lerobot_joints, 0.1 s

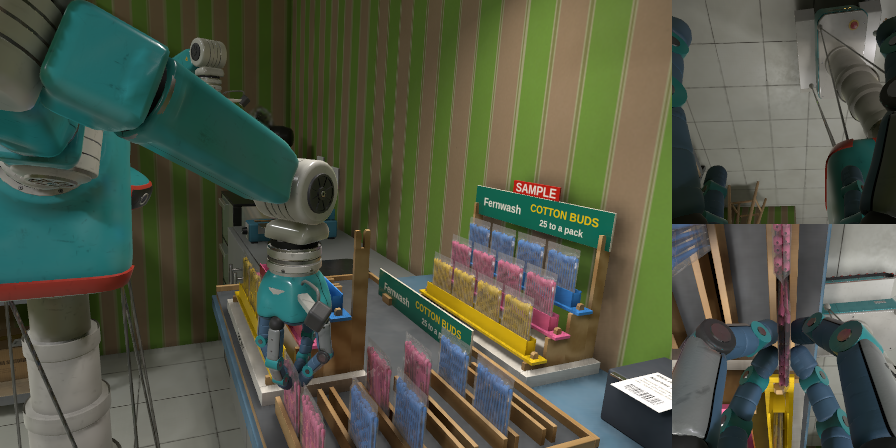R joints 82 114 -103 129 -87 63 78, 280 -484 92, 0 0 -100, -64 77 0, 12, tips 0 -13 123, 13 0 123, 0 13 123, -12 0 123. L joints 97 80 -58 122 -59 103 18, 332 269 321, 0 0 -100, 62 -78 0, 126, tips 0 73 123, 73 0 123, 0 -73 123, -73 0 123. Torso joints 440. Base. Camera 108 -936 372, 43 88 -21, 90 -43 3
{"right_j1.pos": 82.5, "right_j2.pos": 114.4, "right_j3.pos": -102.9, "right_j4.pos": 128.5, "right_j5.pos": -87.1, "right_j6.pos": 63.5, "right_j7.pos": 77.8, "right_grip.pos": 9, "right_thumb_x.pos": 0.0, "right_thumb_y.pos": -12.5, "right_thumb_z.pos": 122.7, "right_index_x.pos": 12.9, "right_index_y.pos": 0.0, "right_index_z.pos": 123.1, "right_middle_x.pos": 0.0, "right_middle_y.pos": 12.6, "right_middle_z.pos": 123.0, "right_ring_x.pos": -12.3, "right_ring_y.pos": 0.0, "right_ring_z.pos": 123.3, "left_j1.pos": 96.7, "left_j2.pos": 80.1, "left_j3.pos": -58.0, "left_j4.pos": 122.3, "left_j5.pos": -59.1, "left_j6.pos": 102.6, "left_j7.pos": 17.6, "left_grip.pos": 100, "left_thumb_x.pos": 0.0, "left_thumb_y.pos": 72.7, "left_thumb_z.pos": 123.1, "left_index_x.pos": 72.8, "left_index_y.pos": 0.0, "left_index_z.pos": 123.1, "left_middle_x.pos": 0.0, "left_middle_y.pos": -72.8, "left_middle_z.pos": 123.1, "left_ring_x.pos": -72.8, "left_ring_y.pos": 0.0, "left_ring_z.pos": 123.1, "t1.pos": 440.3, "forward.pos": 0.0, "left.pos": 0.0, "turn_left.pos": 0.0}

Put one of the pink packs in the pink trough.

{"right_j1.pos": 82.5, "right_j2.pos": 114.3, "right_j3.pos": -102.9, "right_j4.pos": 128.4, "right_j5.pos": -87.1, "right_j6.pos": 63.5, "right_j7.pos": 77.8, "right_grip.pos": 0, "right_thumb_x.pos": 0.0, "right_thumb_y.pos": -8.8, "right_thumb_z.pos": 120.7, "right_index_x.pos": 7.0, "right_index_y.pos": 0.0, "right_index_z.pos": 119.9, "right_middle_x.pos": 0.0, "right_middle_y.pos": 5.6, "right_middle_z.pos": 119.7, "right_ring_x.pos": -5.1, "right_ring_y.pos": 0.0, "right_ring_z.pos": 119.9, "left_j1.pos": 96.7, "left_j2.pos": 80.1, "left_j3.pos": -58.0, "left_j4.pos": 122.3, "left_j5.pos": -59.1, "left_j6.pos": 102.7, "left_j7.pos": 17.6, "left_grip.pos": 100, "left_thumb_x.pos": 0.0, "left_thumb_y.pos": 72.7, "left_thumb_z.pos": 123.1, "left_index_x.pos": 72.8, "left_index_y.pos": 0.0, "left_index_z.pos": 123.1, "left_middle_x.pos": 0.0, "left_middle_y.pos": -72.8, "left_middle_z.pos": 123.1, "left_ring_x.pos": -72.8, "left_ring_y.pos": 0.0, "left_ring_z.pos": 123.1, "t1.pos": 440.3, "forward.pos": 0.2, "left.pos": 0.0, "turn_left.pos": 0.0}
